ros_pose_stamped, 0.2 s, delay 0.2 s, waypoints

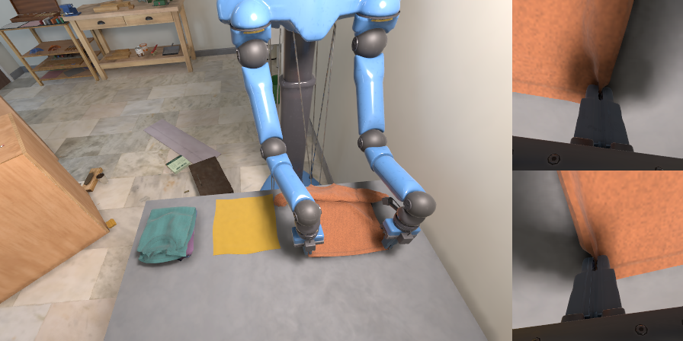R 640 -87 830, 5 9 -99, 0 100 9, 3. L 644 193 830, 4 -9 -100, 1 100 -9, 3. Base. Camera 991 -241 1643, -68 0 -73, 7 100 -6
right_pose: {position: {x: 0.6397, y: -0.0868, z: 0.8302}, orientation: {x: 0.000, y: 0.999, z: 0.045, w: 0.024}}
right_gripper: {position: 0.0030}
left_pose: {position: {x: 0.6440, y: 0.1925, z: 0.8302}, orientation: {x: 0.006, y: 0.999, z: -0.043, w: 0.022}}
left_gripper: {position: 0.0025}
base: {forward: 0.0000, left: 0.0000, turn_left: 0.000}

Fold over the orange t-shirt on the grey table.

right_pose: {position: {x: 0.6400, y: -0.0875, z: 0.8306}, orientation: {x: -0.003, y: 0.999, z: 0.042, w: 0.027}}
right_gripper: {position: 0.0057}
left_pose: {position: {x: 0.6451, y: 0.1929, z: 0.8295}, orientation: {x: 0.003, y: 0.999, z: -0.039, w: 0.025}}
left_gripper: {position: 0.0000}
base: {forward: 0.0061, left: 0.0000, turn_left: 0.000}
